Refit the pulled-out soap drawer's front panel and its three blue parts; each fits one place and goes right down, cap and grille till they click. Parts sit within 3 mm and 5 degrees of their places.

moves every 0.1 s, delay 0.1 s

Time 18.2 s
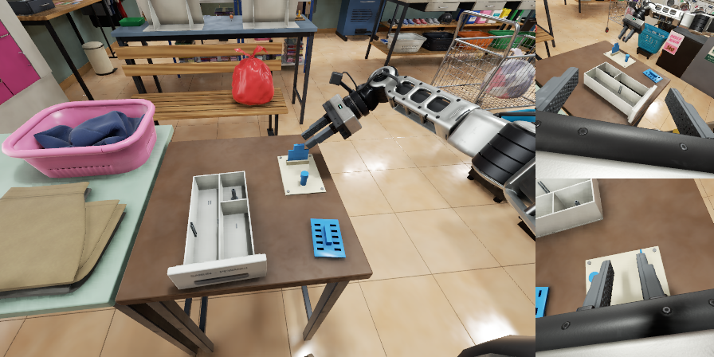C545 R525590375424565491488500599030e586551310 L423545285574524563565500424110e398589208 E486545

R508501513
R503501505
hold
hold
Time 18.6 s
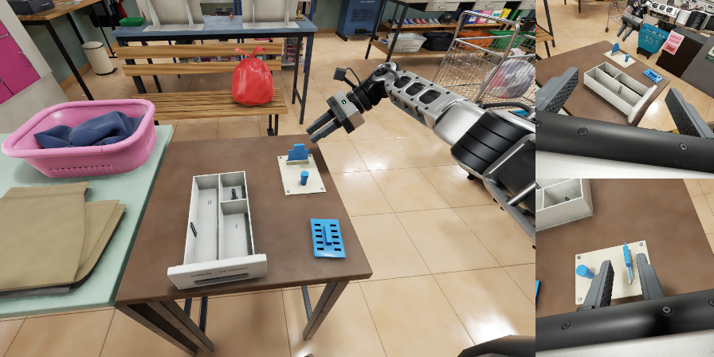C545 R527591380425565491488500599030e579549314 L423545285574524563565500424110e398589208 E486545

hold
hold
hold
R500501500
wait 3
R494506500500501500500
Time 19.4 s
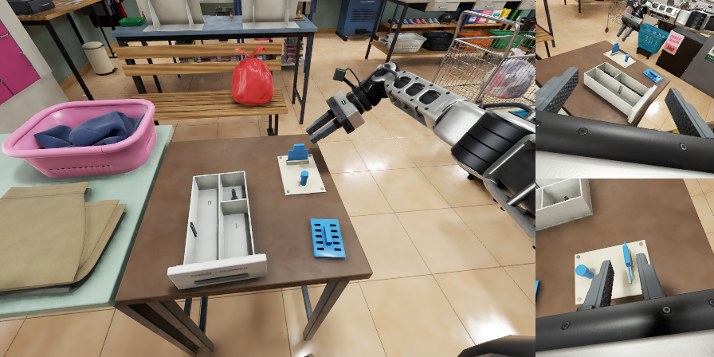C545 R527591380425566491488500599030e579549314 L423545285574524563565500424110e398589208 E486545

R489512499
R486516498
R485517498500501500500
R487514499
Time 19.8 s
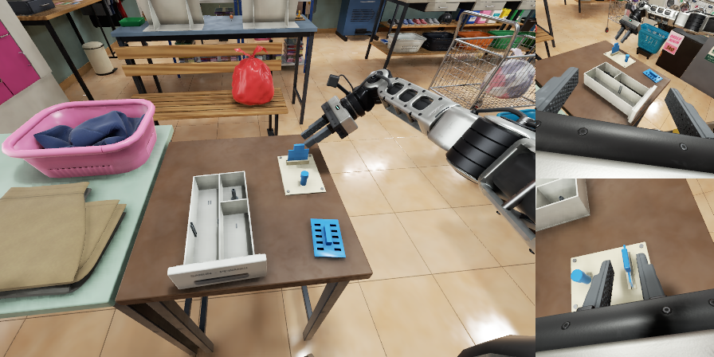C545 R523595380425566492489500599030e578551314 L423545285574524563565500424110e398589208 E486545

R491510499
R495505500
hold
hold
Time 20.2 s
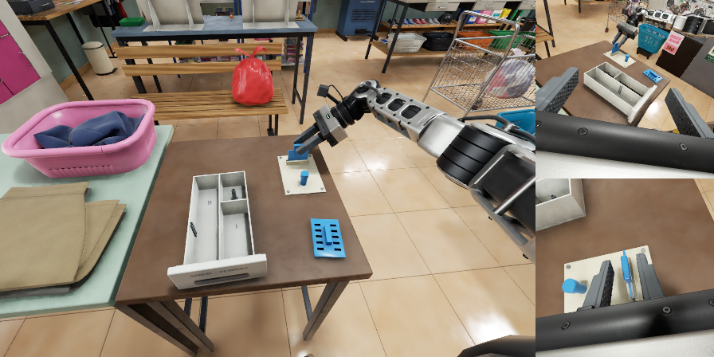C545 R519600379425566492490500600030e576554314 L423545285574524563565500424110e398589208 E486545

R501500500
hold
hold
R500500500500500500470
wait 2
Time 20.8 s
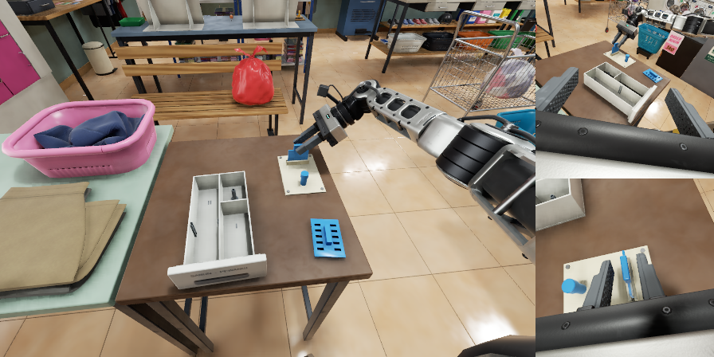C545 R519600379425566493490500600015e576554314 L423545285574524563565500424110e398589208 E486545

hold
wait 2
R500496501
R500490501
R500482501
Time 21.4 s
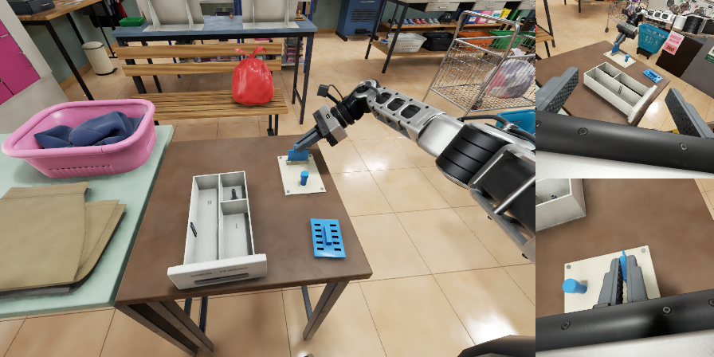C545 R519600379425566492490501599007e576553314 L423545285574524563565500424110e398589208 E486545

R500474500
R500472499
R500474500
R499482500
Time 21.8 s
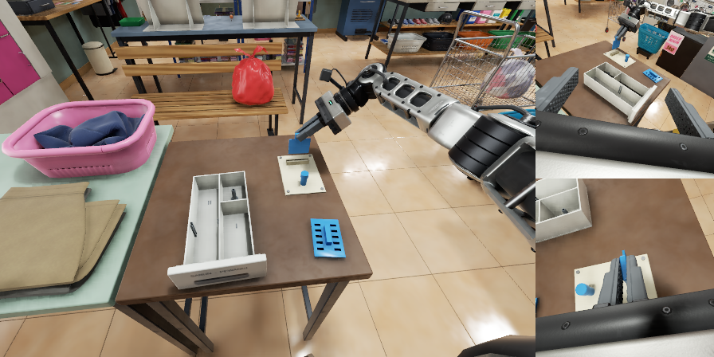C545 R519589379425566493491500600007e579550314 L423545285574524563565500424110e398589208 E486545

R500491500
hold
hold
hold
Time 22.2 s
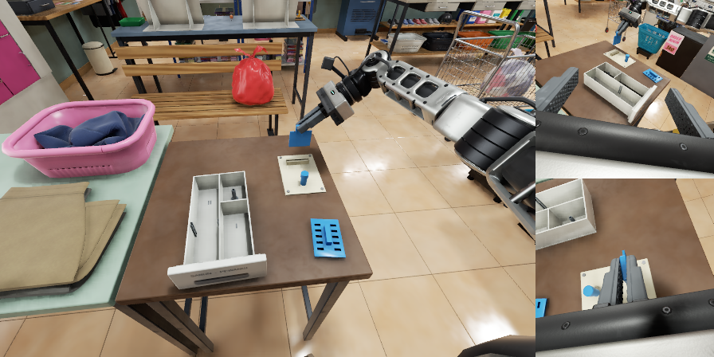C545 R519584379425566493490500600007e580548314 L423545285574524563565500424110e398589208 E486545

R493500492
R485500484
R479500477
R474500471500499500500
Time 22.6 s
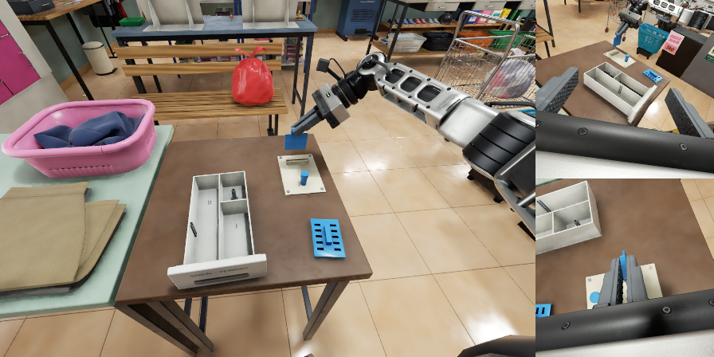C545 R515584375425566493490500600007e583549312 L423545285574524563565500424110e398589208 E486545

R469500466
R466500463500499501500
R466500462e507501496
R465499462500498500500e503497499
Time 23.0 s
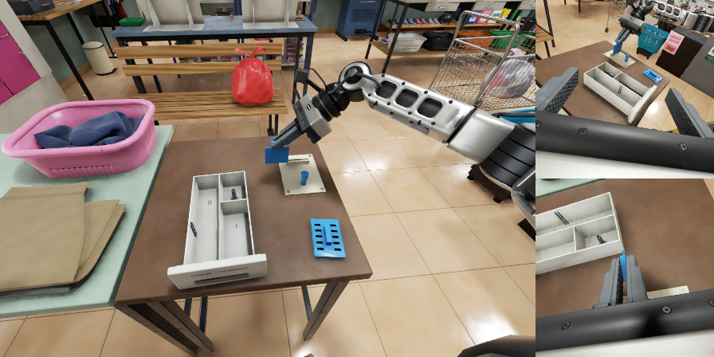C545 R501584359425566492489500599007e588551309 L423545285574524563565500424110e398589208 E486545

R465498462e499499501
R465499462
R466500462499499500500
R466499462500498500500
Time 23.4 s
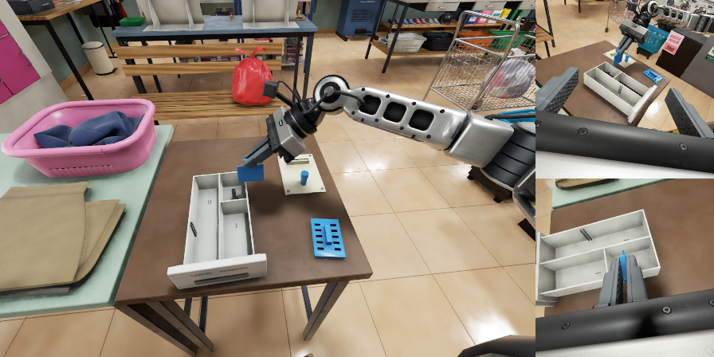C546 R484583337425566491488500599007e586549303 L421544280574524563565500424110e395587203 E486545

R465499463
R467499464500499501500
R471500468
R476502474500499500500
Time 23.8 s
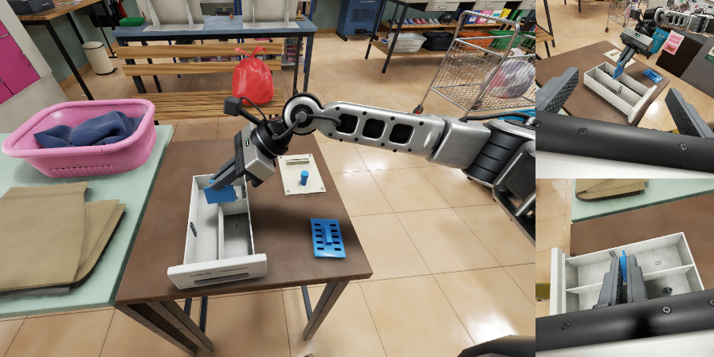C546 R469582320425566490486500599007e580550306 L421544280574524563565500424110e395587203 E486545

R483504481
R489505488
R495504495
hold
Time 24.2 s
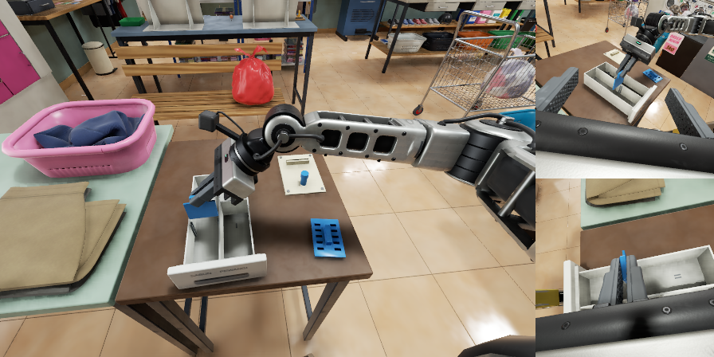C546 R462584313425566489486499599007e575551308 L421544280574524563565500424110e395587203 E486545

hold
hold
R501502500
R500504500
R500505500
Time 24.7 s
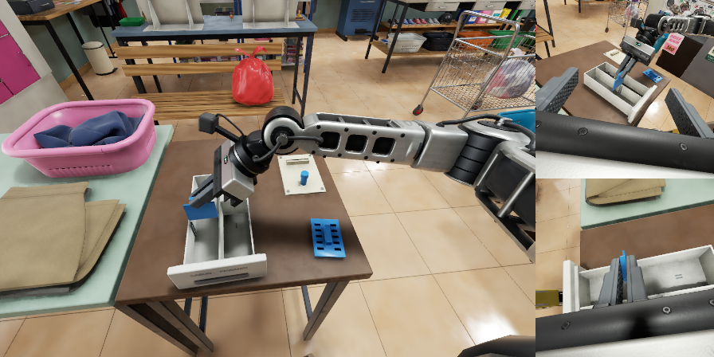C546 R462585313425566489486500599007e574551308 L421544280574524563565500424110e395587203 E486545

R500506500
R500507500
R500507500
R500505500
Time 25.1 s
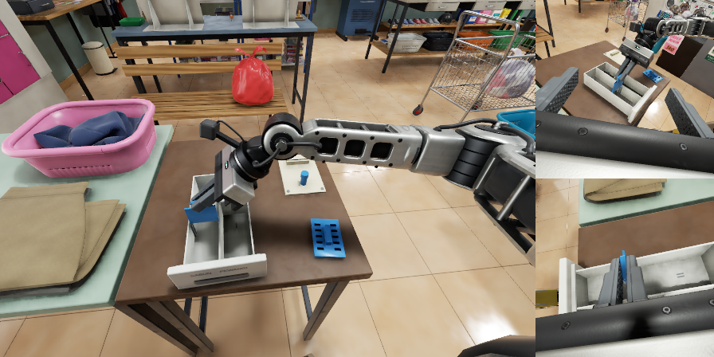C546 R462587313425566489486500599007e574553307 L421544280574524563565500424110e395587203 E486545

hold
hold
hold
R500506500
R500513500
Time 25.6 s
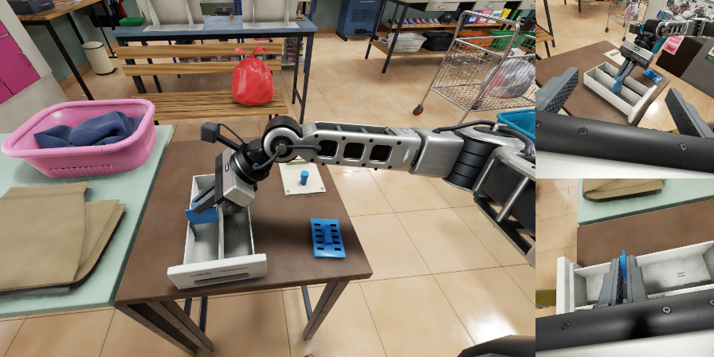C546 R462589313425566489486500599007e574553307 L421544280574524563565500424110e395587203 E486545

R500517500
R500517500
R500516500
R500512500
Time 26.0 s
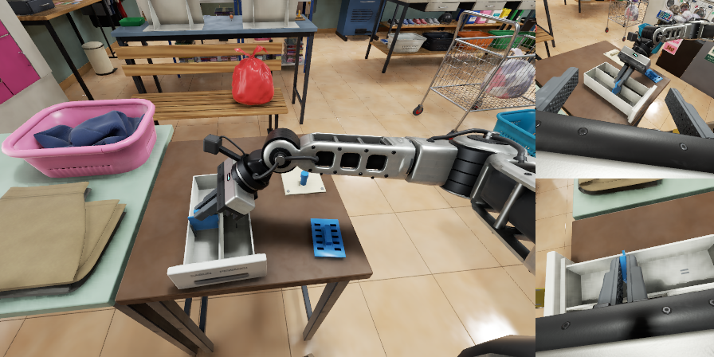C546 R462595313425566489485500599007e574556306 L421544280574524563565500424110e395587203 E486545

R500508500
R500505500
hold
hold
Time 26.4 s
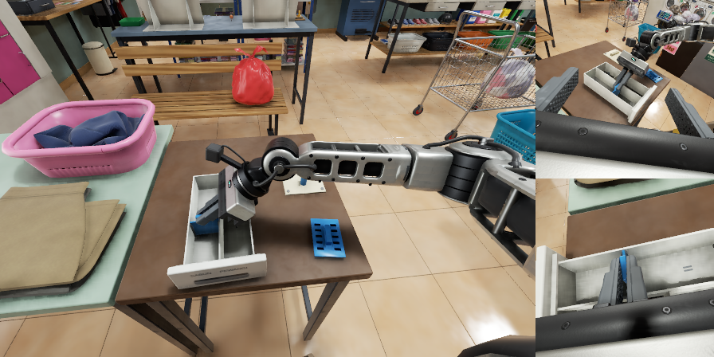C546 R462599313425566490486499599007e574558305 L421544280574524563565500424110e395587203 E486545

R500503500499499500538
hold
R500502500500500500500
R500499500
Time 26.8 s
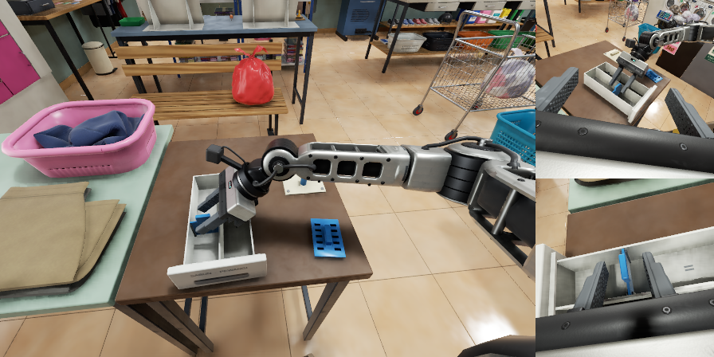C546 R462600313426566488485500599044e574558305 L421544280574524563565500424110e395587203 E486545

R500497500
R501489501
R505481503500502500500e506487503
R518481510500506500500
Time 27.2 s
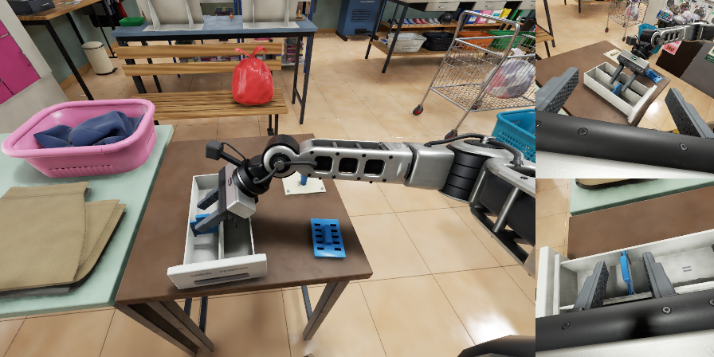C546 R463596313425566489485500599045e574558305 L421544280574524563565500424110e395587203 E486545

R532487518500510500500
R542494524500513500500
R547500527500515500500
R549504528500515499500
